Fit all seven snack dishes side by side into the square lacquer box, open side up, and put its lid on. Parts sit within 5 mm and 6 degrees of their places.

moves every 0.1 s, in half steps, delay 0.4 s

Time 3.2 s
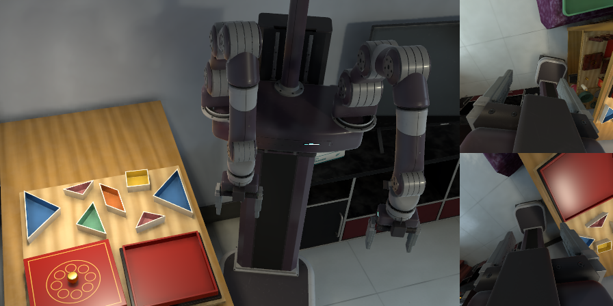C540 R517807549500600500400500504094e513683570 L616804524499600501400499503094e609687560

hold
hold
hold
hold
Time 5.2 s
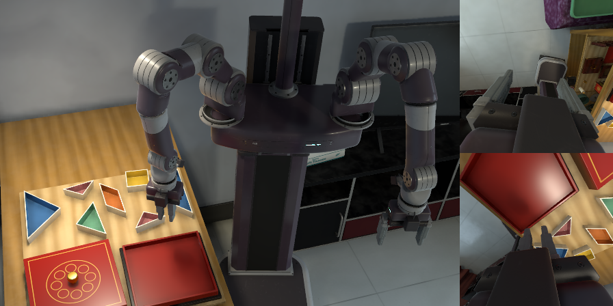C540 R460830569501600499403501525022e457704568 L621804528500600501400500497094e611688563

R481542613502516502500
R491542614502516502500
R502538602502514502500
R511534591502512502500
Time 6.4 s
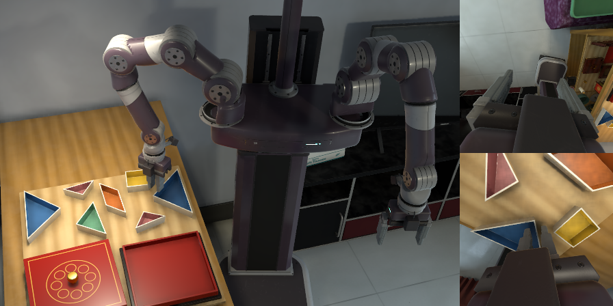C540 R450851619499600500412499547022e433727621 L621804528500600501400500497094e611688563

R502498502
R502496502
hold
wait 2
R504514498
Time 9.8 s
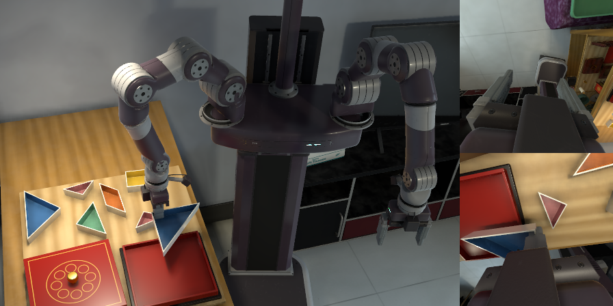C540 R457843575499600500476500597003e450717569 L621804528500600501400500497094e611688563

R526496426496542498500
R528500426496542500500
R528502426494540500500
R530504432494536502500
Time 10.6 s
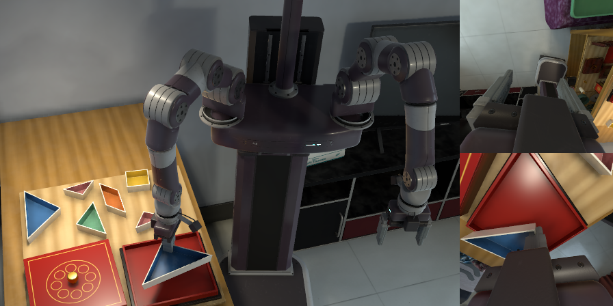C540 R468843546499600498531502595003e469717551 L621804528500600501400500497094e611688563

hold
R502496500498500500500
hold
hold
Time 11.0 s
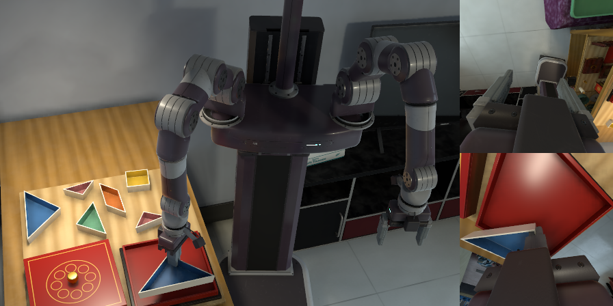C540 R471847537496600493547508588003e476720547 L621804528500600501400500497094e611688563

R498508502498500500500e495512492 Le500502498
R498520504496500500500
R500526506
R500524502
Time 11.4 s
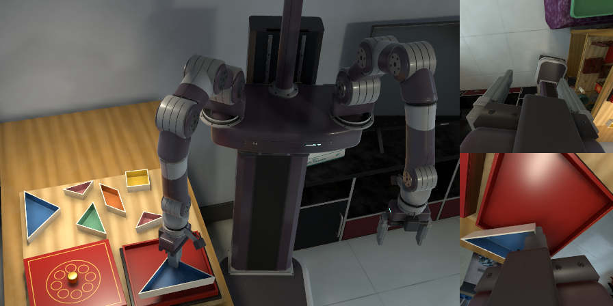C540 R472847537496600493547508588003e476720547 L621804528500600501400500497094e611688563

R500524502
R502522500
R502522500
R500518498
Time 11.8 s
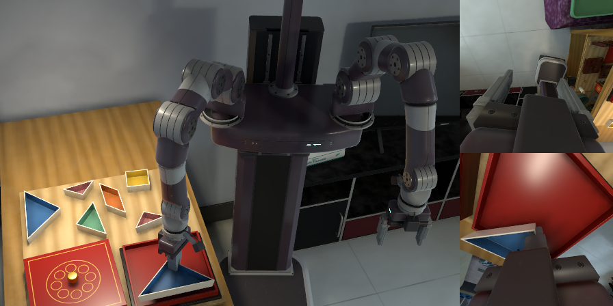C540 R471852537497600492547509588003e475726545 L621804528500600501400500497094e611688563

R500512500
R500506500500500500519
hold
R502500502498500500500
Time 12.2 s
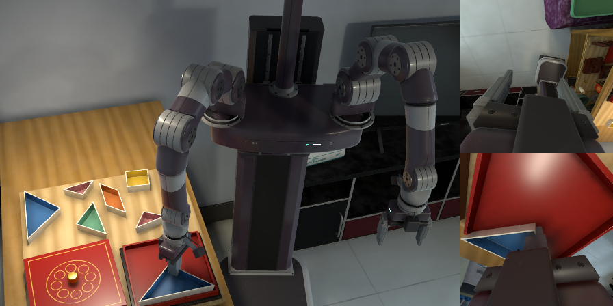C540 R471857537496600492547509588003e475730544 L621804528500600501400500497094e611688563

hold
hold
hold
R502468504508500497500
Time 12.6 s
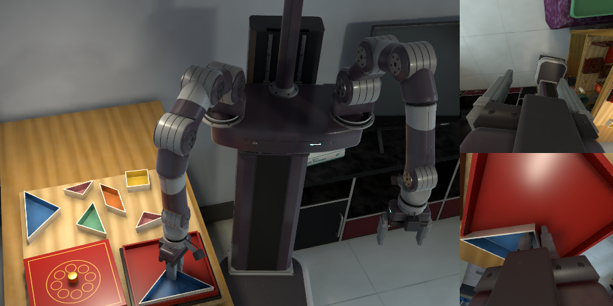C540 R471858537496600492547509588022e475732544 L621804528500600501400500497094e611688563

R499438508517500493500
R487438515512500495500
R466458523
R443480537
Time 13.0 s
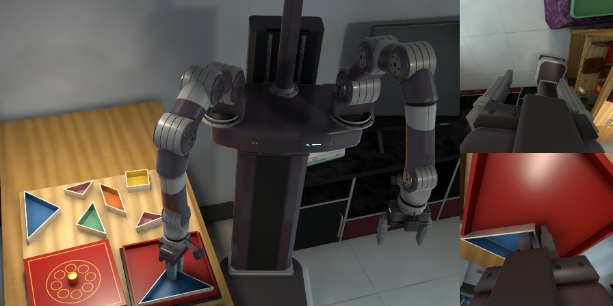C540 R472858537497600492547509588022e475732544 L621804528500600501400500497094e611688563

R422492550
R409498561
R402498564
R400500566
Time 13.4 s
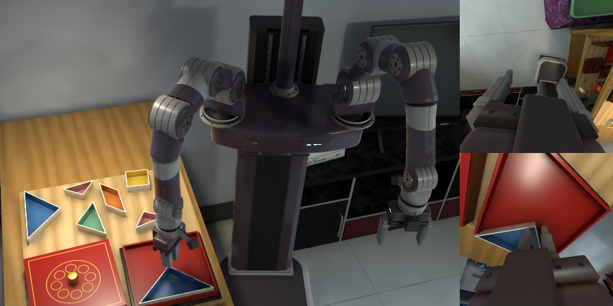C540 R467847540499600498547502588022e472721547 L621804528500600501400500497094e611688563

R398498566e437508579 Le500500496
R398498564e443508580
R396496564e446508576
R396496566e448510572 Le500502498
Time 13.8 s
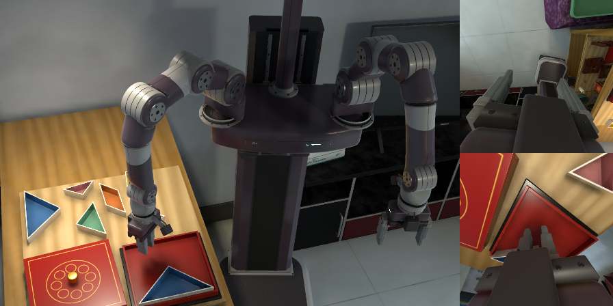C540 R447847552499600499547501588022e456720557 L621804528500600501400500497094e611688563

R398498566
R398498566
R398498568502500502500
R398498566
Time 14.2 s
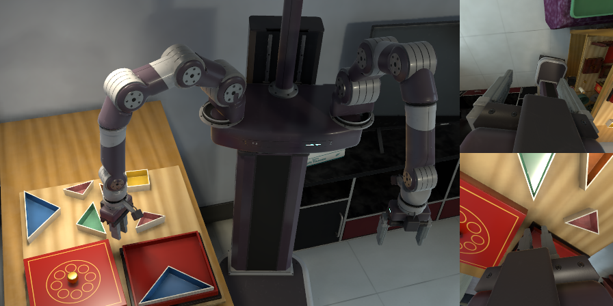C540 R423847567500600499547501588022e440722577 L621804528500600501400500497094e612688563

R398498566
R398498566
R400498566
R407498561
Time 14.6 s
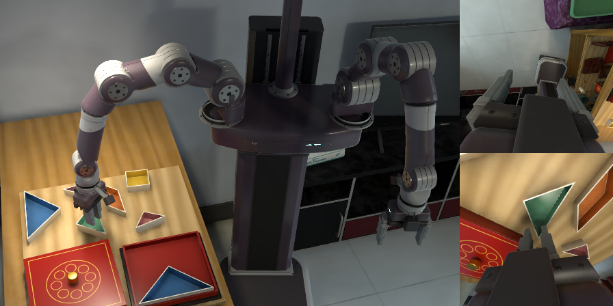C540 R402847580500600499547501588022e431727590 L621804528500600501400500497094e612687563

R417498553
R438510541
R458522529
R479518514
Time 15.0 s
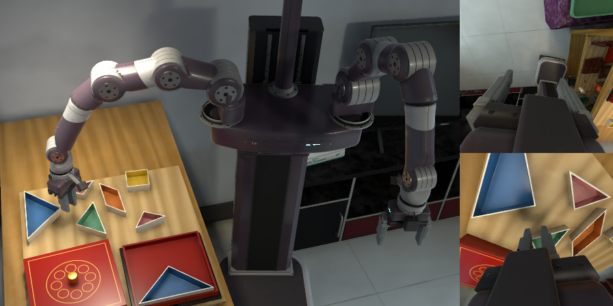C540 R381847593500600499547501588022e425736601 L621804528500600501400500497094e612687563

R494506505
hold
hold
hold
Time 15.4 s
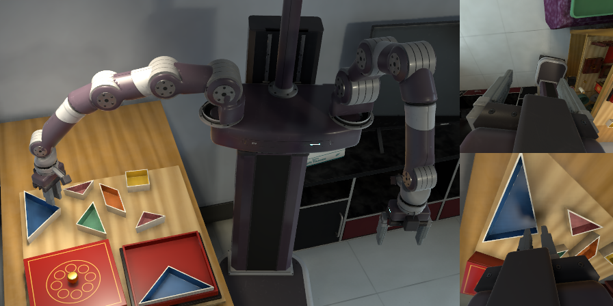C540 R371850600500600500547501588022e424747605 L621804528500600501400500497094e612688563

hold
R502514500
R502532500
R504544500
R502544500500500500500
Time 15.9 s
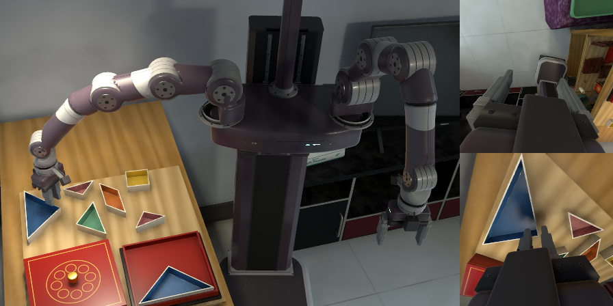C540 R371850600499600500547501588022e424747605 L621804528500600501400500497094e612688563

R502532500
R502516502500500500478
hold
hold
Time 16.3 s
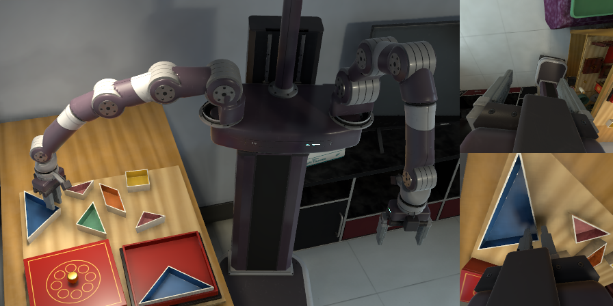C540 R371857599499600500547501588022e425757605 L621804528500600501400500497094e612687563

hold
R502498502
R502482502
R504462500
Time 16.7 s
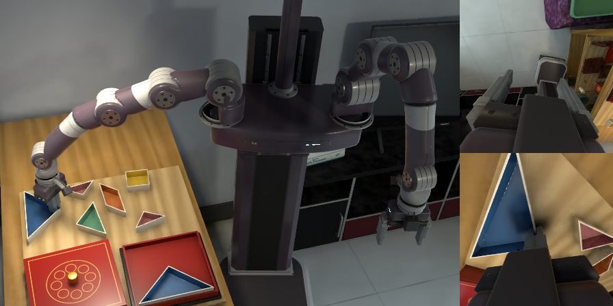C540 R371860599499600499547501588004e425760605 L621804528500600501400500497094e612688563

R519444491
R536432479
R559426463
R580436450
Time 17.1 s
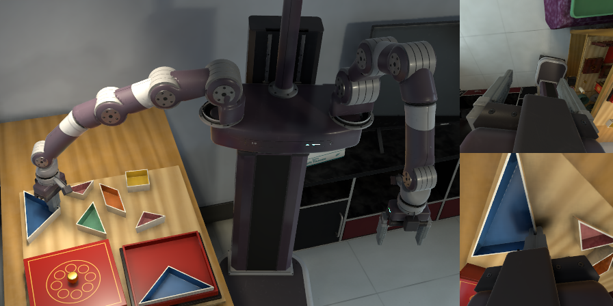C540 R371858599499600499547502588003e425755605 L621804528500600501400500497094e612688563

R593458441
R599482438
R602496436
R604494436
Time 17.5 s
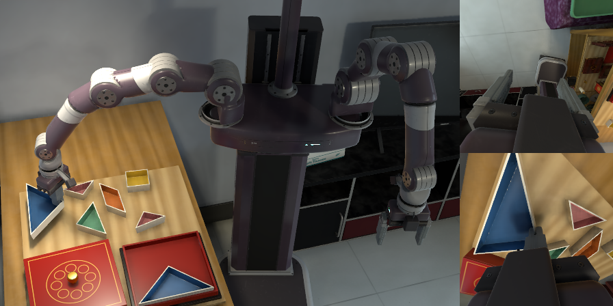C540 R378847595499600500547501588003e425739602 L621804528500600501400500497094e612688563

R604476436e535452443 Le500502500
R604464436e541444441 Le500500502
R604480436
R604506436
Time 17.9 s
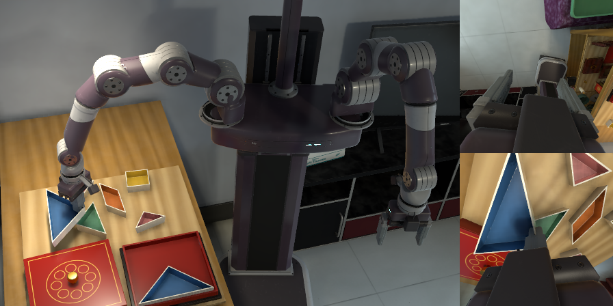C540 R401843581499600500547500588003e433723589 L621804528500600501400500497094e611687563

R602520436
R602520436498500500500
R597512438496500502500
R593504443e550500426 Le500500502
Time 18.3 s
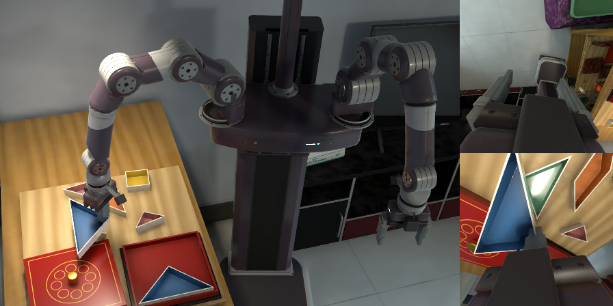C540 R422839567499600500547500588003e442716576 L621804528500600501400500497094e611688563

R589502445494500502500e552500428 Le500502502
R583506445492500503500
R568512451490500503500
R551516468492500503500
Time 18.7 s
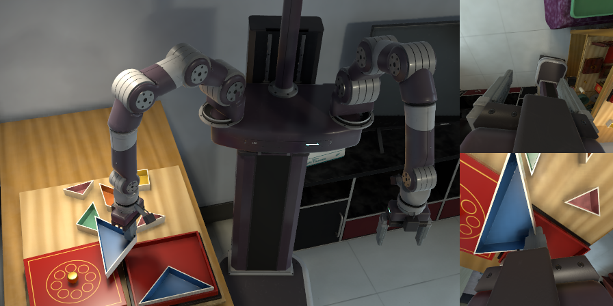C540 R440843556499600500547501588003e451717565 L621804528500600501400500497094e611688563

R530512482494500503500
R511504493
hold
hold
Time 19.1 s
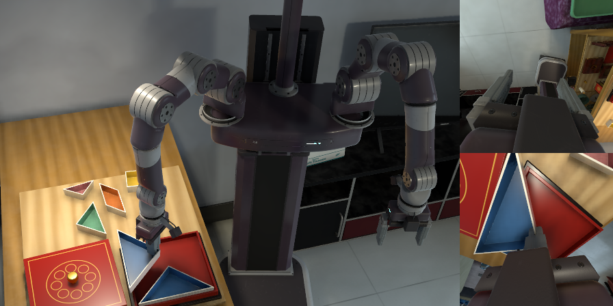C540 R459845544497600495547506588003e464719551 L621804528500600501400500497094e611688564

R502508504498500500500
R502518504
R502524504
R500522502498500500500
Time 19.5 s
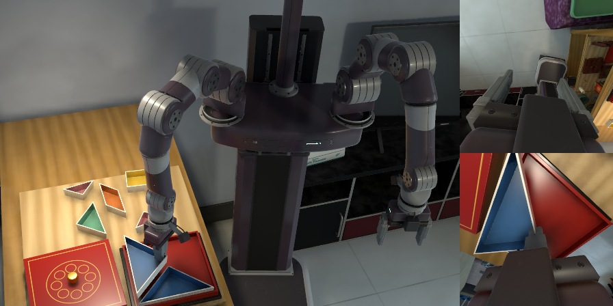C540 R461847542496600493547508588003e465720550 L621804528500600501400500497094e611688564

R500524502
R498524500
R500522500
R500518500
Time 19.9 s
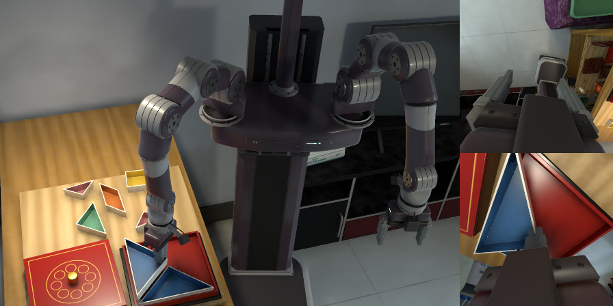C540 R461850543496600493547508588003e465724549 L621804528500600501400500497094e611688564

R500510500
R500506500500500500519
hold
hold
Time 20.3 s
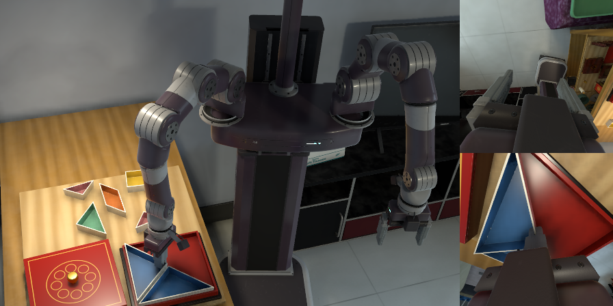C540 R461856542497600492547508588003e464730549 L621804528500600501400500497094e611688564

hold
hold
hold
R502466504508500497500
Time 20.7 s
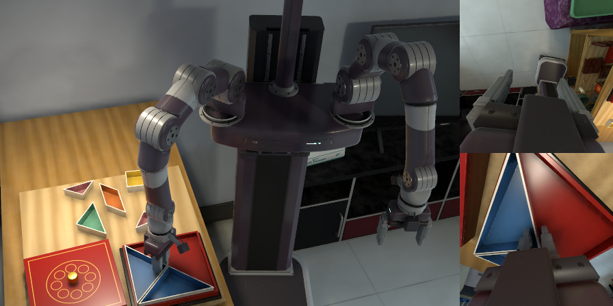C540 R461858542497600492547508588022e464731548 L621804528500600501400500497094e611688564

R501438508514500495500
R489438517510506497500
R471458532504512498500
R446478550502518498500
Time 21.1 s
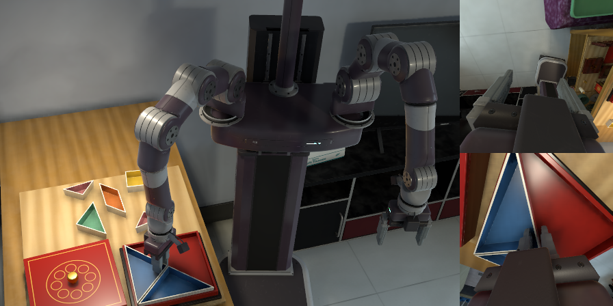C540 R461858542497600493547508588022e464731548 L621804528500600501400500497094e611688564

R429492562500524498500
R418498574500530500500e434502573 Le500500496
R411500581500532500500e446506592 Le500500494
R409498581500532500500e452506594 Le500500494
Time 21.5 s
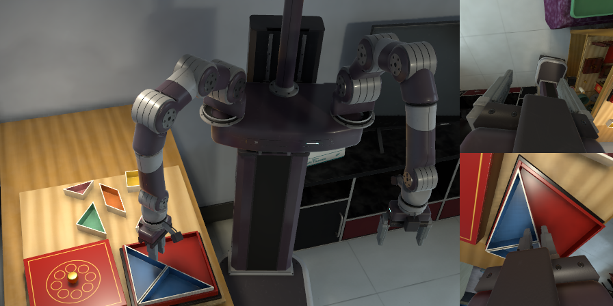C540 R455846548499600499554501584022e459720554 L621804528499600501400500497094e611688564

R409496581500534500500e450506590 Le500500494
R409496583500534500500
R409498583500532500500
R415500577502530502500
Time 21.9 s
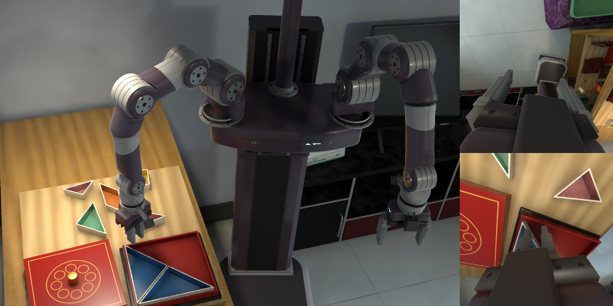C540 R436847564499600499571501570022e446721571 L621804528500600501400500497094e612687563

R424502570502528502500
R443512554502520502500
R461520537500514502500
R480516520
